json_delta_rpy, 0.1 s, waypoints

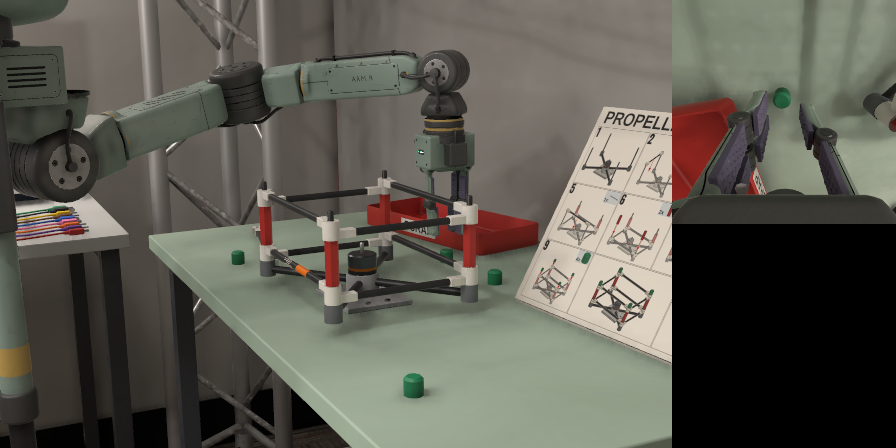R 778 -272 66, 0 0 -100, -97 22 -1, 31. Base. Camera -239 -1395 389, 57 80 -21, 81 -58 -3

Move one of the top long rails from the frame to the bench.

{"arm": {"position": {"x": -61.3, "y": -46.5, "z": 95.1}, "rotation": {"roll": 0.1, "pitch": 0.5, "yaw": 0.6}, "grip": 0.20}, "base": {"forward": 0.5, "left": -0.1, "turn_left": 0.0}}
